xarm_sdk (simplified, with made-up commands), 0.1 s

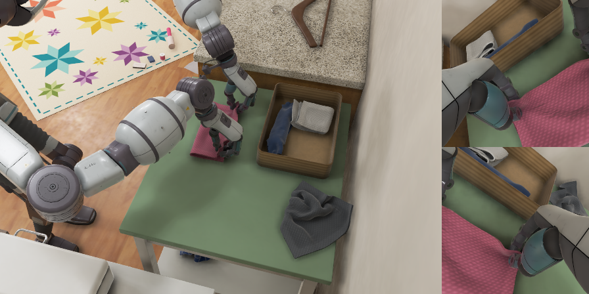R 793 9 37, -21 1 -98, 98 -2 -21, 0, tips 22 50 152, 30 70 154, 6 68 152. L 796 205 36, -21 1 -98, -98 7 21, 0, tips 22 -51 151, 30 -70 154, 7 -68 152. Camera 1004 -855 1079, -16 63 -76, 97 23 -1
right.set_servo_cartesian([792.8, 8.9, 36.6, -168.0, -0.2, 88.9])
right.set_gripper_position(0)
right.move_thumb(21.7, 50.4, 151.7)
right.move_index(30.3, 70.1, 153.9)
right.move_middle(5.9, 67.8, 152.4)
left.set_servo_cartesian([796.4, 204.7, 35.7, 167.9, -0.1, -94.1])
left.set_gripper_position(0)
left.move_thumb(22.0, -51.2, 151.0)
left.move_index(30.2, -69.7, 153.7)
left.move_middle(6.5, -68.3, 152.4)

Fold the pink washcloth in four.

right.set_servo_cartesian([793.3, 8.9, 36.0, -168.0, -0.2, 88.9])
right.move_thumb(23.5, 64.0, 146.7)
right.move_index(29.6, 59.9, 150.1)
right.move_middle(6.4, 66.1, 152.2)
left.set_servo_cartesian([797.1, 203.4, 35.1, 167.9, -0.1, -94.1])
left.move_thumb(23.6, -62.5, 146.8)
left.move_index(29.6, -59.2, 149.8)
left.move_middle(6.6, -66.2, 151.5)
